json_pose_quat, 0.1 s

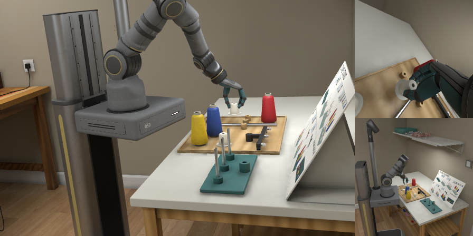R 289 349 839, 0 0 -100, 81 58 0, 23, tips 13 20 104, 18 55 105, 4 55 105. Base. Camera 1057 -1073 1246, -57 78 -26, 82 57 -9
{"arm": {"position": [0.289, 0.349, 0.839], "rotation": [0.002, -0.458, -0.889, 0.000], "gripper": 0.023, "thumb": [0.013, 0.020, 0.104], "index": [0.018, 0.055, 0.105], "middle": [0.004, 0.055, 0.105]}, "base": [0.000, 0.000, 0.000]}

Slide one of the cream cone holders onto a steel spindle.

{"arm": {"position": [0.321, 0.293, 0.866], "rotation": [0.001, -0.487, -0.873, 0.000], "gripper": 0.008, "thumb": [0.014, 0.039, 0.099], "index": [0.017, 0.044, 0.101], "middle": [0.004, 0.048, 0.102]}}
